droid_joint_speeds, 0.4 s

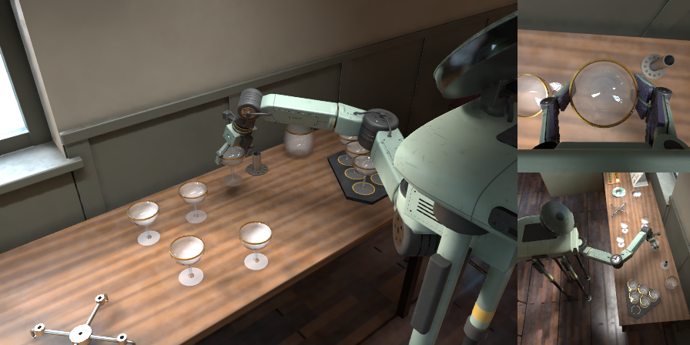R joints 38 98 -84 84 -101 77 44, 909 46 162, 45 3 -89, 6 -100 0, 90. Torso joints 604. Base. Camera -139 703 900, 68 -50 -55, -60 -80 -1

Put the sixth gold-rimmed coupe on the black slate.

[0.28, 0.21, 0.13, 0.04, 0.10, 0.24, 0.29, 0.33, 0.000, 0.000, 0.000, 0.000]
